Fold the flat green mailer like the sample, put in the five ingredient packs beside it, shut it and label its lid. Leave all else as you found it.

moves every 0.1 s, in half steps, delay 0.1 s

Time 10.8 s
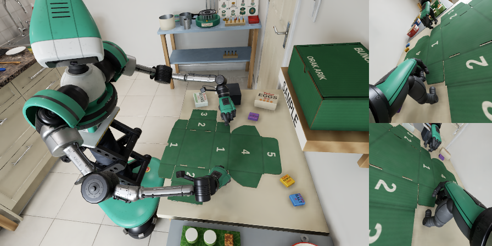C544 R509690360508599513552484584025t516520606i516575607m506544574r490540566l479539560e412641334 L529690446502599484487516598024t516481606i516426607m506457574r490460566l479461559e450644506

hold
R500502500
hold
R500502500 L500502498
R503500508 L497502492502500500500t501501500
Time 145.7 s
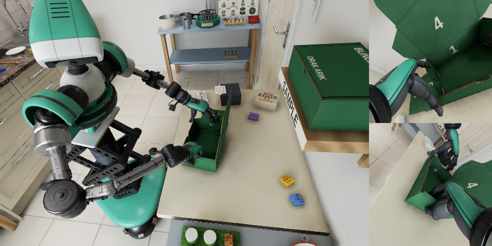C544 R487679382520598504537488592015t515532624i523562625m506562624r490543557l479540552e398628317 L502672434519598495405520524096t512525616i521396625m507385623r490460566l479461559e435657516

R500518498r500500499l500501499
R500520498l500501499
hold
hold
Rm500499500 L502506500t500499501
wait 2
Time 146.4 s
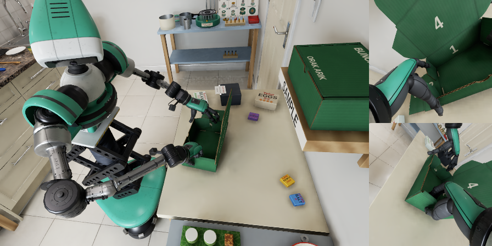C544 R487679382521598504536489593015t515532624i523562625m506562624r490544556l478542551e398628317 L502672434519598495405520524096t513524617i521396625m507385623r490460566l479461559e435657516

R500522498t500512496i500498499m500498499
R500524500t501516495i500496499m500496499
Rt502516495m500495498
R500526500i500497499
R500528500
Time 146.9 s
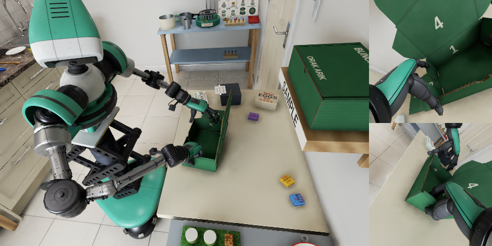C544 R488679382521598503536489593013t515532624i523560624m506560624r490544556l478542551e398628317 L502672434519598495405520524096t513524618i521396625m507384623r490460566l479461559e435657516

R498530500
R498532500
hold
R498534500
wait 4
Rt501509498i500499500m500498500
Rt500501500i500501500m500500501r500500501
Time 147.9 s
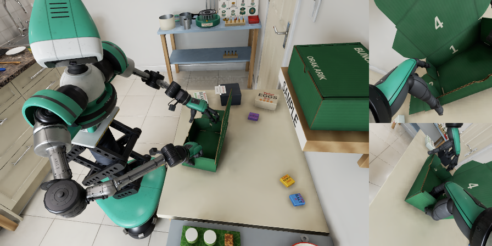C544 R488679382522598503536489593013t515531624i523559624m506559623r490544555l478542551e398628317 L502672434519598495405520524096t513524618i521396625m507384623r490460566l479461559e435657516

Rt500499500m500501500
Rt500499500i500502500m500502500r500500501
Rt500500499i500503500m500503499
Rt500500499i500503500m500503499
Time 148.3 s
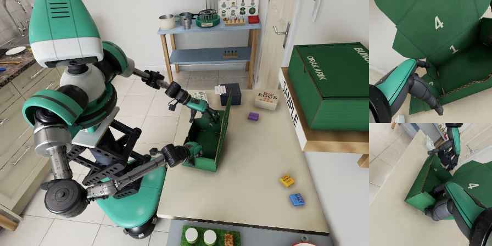C544 R488680383522597504536488592019t515527625i523561624m506561624r490544554l478542550e398628317 L502672434519598495405520524096t513524618i521396625m507385623r490460566l479461559e434657516

Rt501499499i500504500m500504500
hold
hold
R496528497
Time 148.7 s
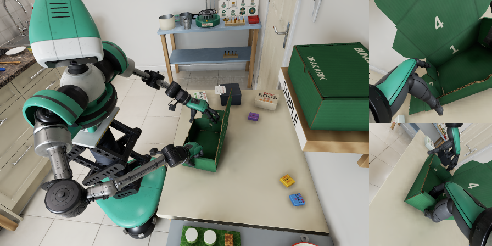C544 R488680383522597504536488592025t515525624i523566624m506566623r490543554l478542550e398628317 L502672434519598495405520524096t513524618i521396625m507385623r490460566l479461559e435657516

hold
Rr500501503
Lt500499501
Rt500501501m500499500
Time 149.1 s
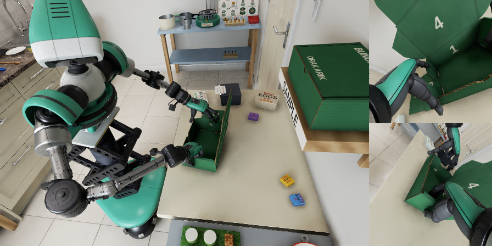C544 R488680383522597504536488592026t515525623i523566624m506566624r490543554l478542550e398628317 L502672434519598495405520524096t513524618i521396625m507385623r490460566l479461559e435657516

Ri500499501r500501504
Ri500499500
Rm500499500
hold
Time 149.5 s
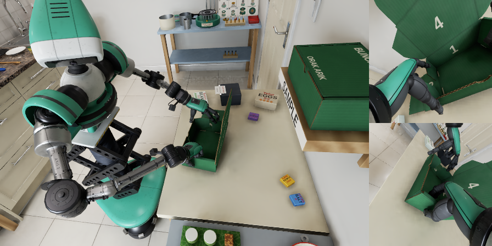C544 R488680383522597504536488592025t515526624i523565624m506566624r490544555l478542551e398628317 L502672434519598495405520524096t513523619i521396625m507385623r490460566l479461559e435657516

Rr499501503
Ri500499500
Rr499500503
Rt500502500i501504502m500501502r500497510l501498506
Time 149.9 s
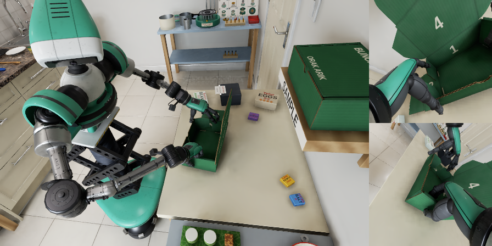C544 R488680383522597504536488592024t515526625i523565624m506565624r490544556l478542551e398628317 L502672434519598495405520524096t513523618i521396625m507385623r490460566l479461559e435657516

Rt500506500i501500502m500498502r500496511l501497509
R498524496i500498501m500497501l501498508
Rt500501500i500495500m500495500r500499508
R500528498i500494500m500497500
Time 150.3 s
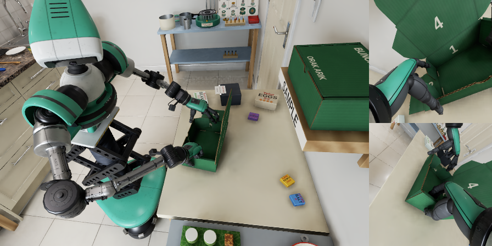C544 R487680383523597504537487592020t515529625i524564626m506564626r490540560l479539559e397628317 L502672434519598495405520524096t513523618i521396625m507385623r490460566l479461559e434657516

Ri500495500m500499500
Rt500506498i499498499m500497498
Rt502520494i498492497m499490496r500500504l500501498
Rt503531488i498486494m499485493r500501502l501500497
Rt504536484i498483493m499483491r500501499l501501497
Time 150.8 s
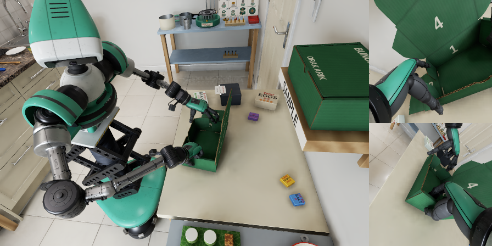C544 R488680383523597505537487592016t515530624i524561625m506561625r490541559l478539558e397628317 L502672434519598495405520524096t513523618i521396625m507385623r490460566l479461559e434657516

Rm499484492r500501499l501501497
Ri497485494r500501499
R498526496r500500499l500500498
Rl500500498
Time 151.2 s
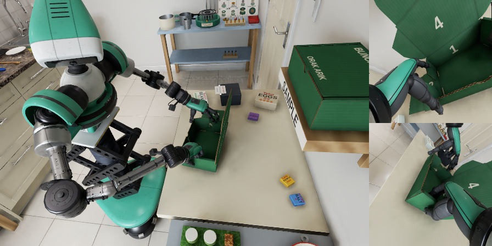C544 R488680383522598504536488592013t515531624i523559624m506559624r490544557l479540555e398628317 L502672434519598495405520524096t513523618i521396625m507385623r490460566l479461559e434657516

R499524494
R499520494500498504500r500499499l500501498
R499518494
R501516494500500504500
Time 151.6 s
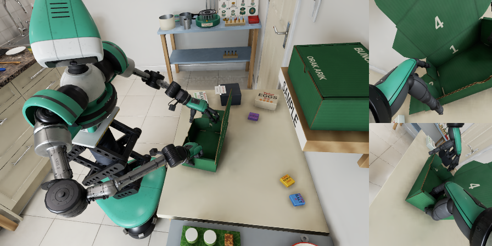C544 R488680383521598503535490593012t515531624i523558624m506558624r490544556l478541553e398628318 L502672434519598495405520524096t513523618i521396625m507385623r490460566l479461559e434657516

R501512492500500504500l500501498
R501510492500498504500
R503508492
R503504492
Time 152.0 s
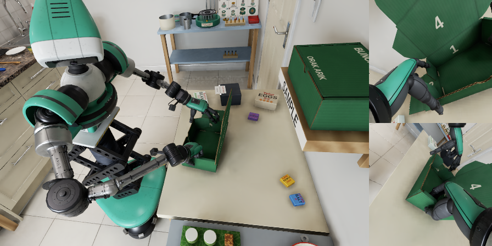C544 R488680382520598501533492594011t515532624i523557624m506557624r490544556l478542551e399628318 L502672434519598495405520524096t513523618i521396625m507385623r490460566l479461559e434657516

R503502492500500502500
R503500492
R501500496502500502500
hold
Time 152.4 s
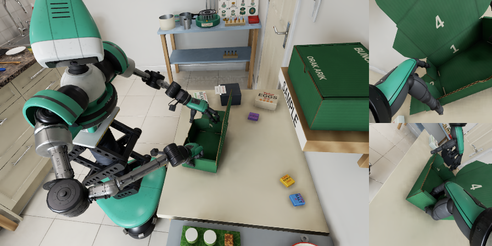C544 R488680381519598500532493594009t516532624i523556624m506556623r490544556l478542551e399628318 L502672434519598495405520524096t513523618i521396625m507385623r490460566l479461559e435657516

hold
hold
R500506498
R500512498
R500516498t503533484i498491496m500490495
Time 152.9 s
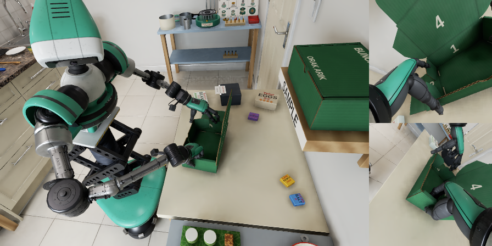C544 R488680381520598500532493594008t516532624i523555623m506556623r490544556l478542551e399628318 L502672434519598495405520524096t513523618i521396625m507385623r490460566l479461559e435657516

R500522498
R500528498
R500532498
hold
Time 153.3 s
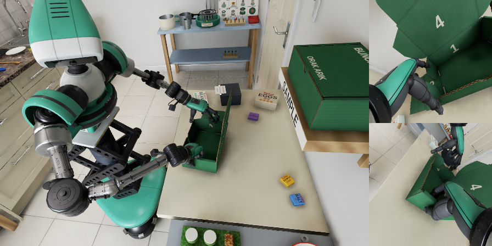C544 R488680381521598500532493594008t516532624i522555623m507555623r490544555l478542551e400628318 L502672434519598495405520524096t513523618i521396625m507385623r490460566l479461559e434657516

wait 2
R498534498t502529488m499492496
Rt501513496i500497498m499497498
Rt500499500i500501500m500501500
hold
R498534496t500499500i500502501m501502501r500500501
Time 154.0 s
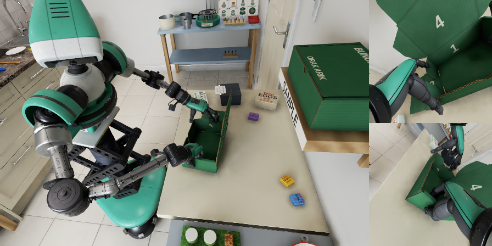C544 R488680381521598500532493594013t516528624i522555623m507556623r490543554l478542550e400628318 L502672434519598495405520524096t513523618i521396625m507385623r490460566l479461559e434657516

Ri500503500m500503500
Rt500501499i500502500m500503500
Rt500501499
hold
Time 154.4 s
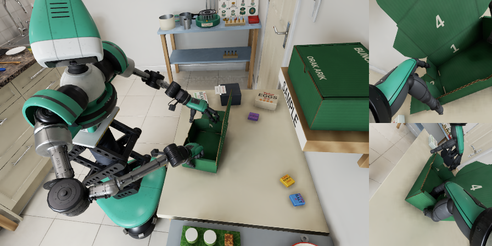C544 R489680382521598501532492594017t516526624i522558623m507559623r490543553l478542550e400628318 L502672434519598495405520524096t513523618i521396625m507385623r490460566l479461559e434657516

Rt500502499
hold
Rt500503499
Rr500501503
R495530493
R495522493t500503500
R495514495t500504500r500501503
R497506494r500501504
R498498496t500504499e502492498
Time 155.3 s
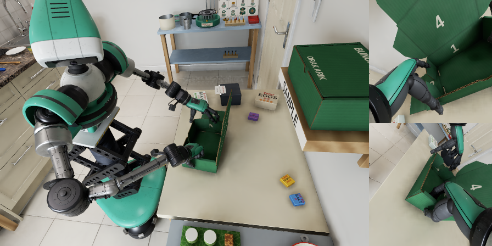C544 R488680381520598501533493594015t516528624i522558623m507559623r490544555l478542551e399628318 L502672434519598495405520524096t513523618i521396625m507385623r490460566l479461559e434657516

R500498498502500504500
Rt500499500i500499500
Ri500499500
Rt500498501r499500501
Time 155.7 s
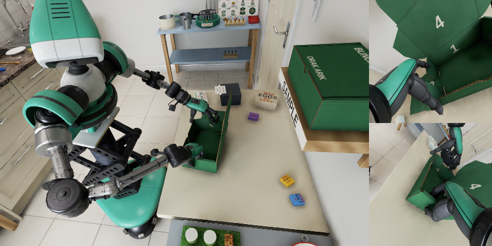C544 R488679381519598501533492594013t516530623i522558623m507559623r490545557l478542551e399627318 L502672434519598495405520524096t513523618i521396625m507386623r490460566l479461559e435657516

Rr499500500
Rt500499500
hold
Rr500500499
hold
R502502500
Rr500499499
R500502500i500501500m500502500r501498499l500500501
